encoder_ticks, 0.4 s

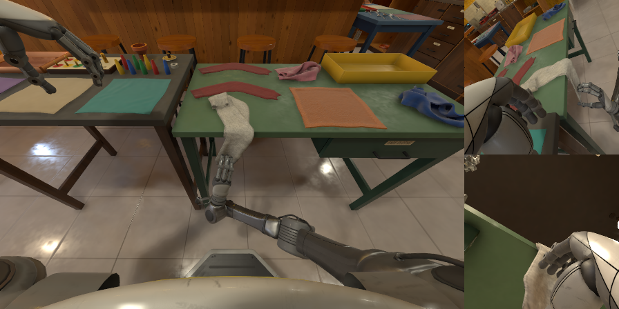R joints 25 1 -65 53 -118 -106 139, 523 43 641, 93 -10 34, -36 -24 90, 84, tips 11 2 134, 25 101 136, 6 101 135, -11 101 131. L joints 47 93 -2 120 126 -84 -7, 461 343 1000, 0 0 -100, -50 87 0, 69, tips 12 -8 134, 25 -94 135, 7 -93 135, -11 -94 131. Torso joints 461. Base. Head 0 50. Camera 130 2 1156, 64 0 -77, 0 -100 0
2336,2058,1313,2650,704,837,3635,84,11,2,134,25,101,136,6,101,135,-11,101,131,2578,3110,2026,3415,3483,1090,1965,69,12,-8,134,25,-94,135,7,-93,135,-11,-94,131,461,0,0,2048,2047,2616

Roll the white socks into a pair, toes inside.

2335,2060,1312,2653,703,837,3634,72,11,12,134,25,96,136,6,97,135,-11,97,131,2578,3110,2026,3415,3483,1090,1965,69,11,-8,134,25,-94,135,7,-93,135,-11,-95,131,461,0,0,2048,2047,2616
